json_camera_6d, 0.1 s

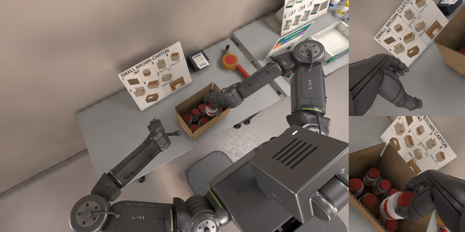R 190 -52 855, 18 42 89, -67 -61 43, 31, tips 14 18 104, 18 59 105, 3 64 105, -10 59 102, -23 58 92. L -65 70 809, 10 38 92, 40 83 -39, 62, tips 13 -2 105, 18 -76 106, 3 -77 105, -11 -77 102, -23 -78 90. Base. Camera 1061, -8 -32 -95
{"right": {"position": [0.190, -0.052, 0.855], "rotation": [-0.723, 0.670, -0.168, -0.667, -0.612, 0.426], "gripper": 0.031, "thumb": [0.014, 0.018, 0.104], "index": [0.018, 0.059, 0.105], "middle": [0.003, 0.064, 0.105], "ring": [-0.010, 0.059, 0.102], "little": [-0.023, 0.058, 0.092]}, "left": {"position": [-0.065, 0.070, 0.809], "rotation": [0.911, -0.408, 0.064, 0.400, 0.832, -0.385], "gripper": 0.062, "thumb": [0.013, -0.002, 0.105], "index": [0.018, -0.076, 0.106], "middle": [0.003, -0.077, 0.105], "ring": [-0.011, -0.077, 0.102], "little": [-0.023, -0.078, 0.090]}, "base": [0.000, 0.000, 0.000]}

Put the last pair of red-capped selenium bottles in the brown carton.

{"right": {"position": [0.199, -0.029, 0.914], "rotation": [-0.721, 0.672, -0.170, -0.669, -0.611, 0.423], "gripper": 0.016, "thumb": [0.014, 0.047, 0.094], "index": [0.017, 0.045, 0.101], "middle": [0.004, 0.052, 0.101], "ring": [-0.010, 0.055, 0.101], "little": [-0.023, 0.058, 0.092]}, "left": {"position": [-0.065, 0.070, 0.809], "rotation": [0.911, -0.408, 0.064, 0.400, 0.832, -0.385], "gripper": 0.062, "thumb": [0.013, -0.002, 0.105], "index": [0.018, -0.076, 0.106], "middle": [0.003, -0.077, 0.105], "ring": [-0.011, -0.077, 0.102], "little": [-0.023, -0.078, 0.091]}, "base": [0.000, 0.000, 0.000]}
